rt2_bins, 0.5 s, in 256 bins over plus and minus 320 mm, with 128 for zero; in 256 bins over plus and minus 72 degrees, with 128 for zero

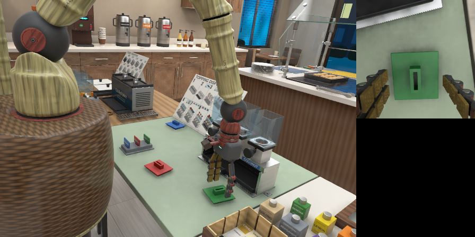R 468 -315 808, -1 1 -100, -36 -93 0, 85. Base. Camera -195 -728 1337, 67 65 -36, 72 -69 8

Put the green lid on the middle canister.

0 128 128 124 128 129 128 185 128 128 128
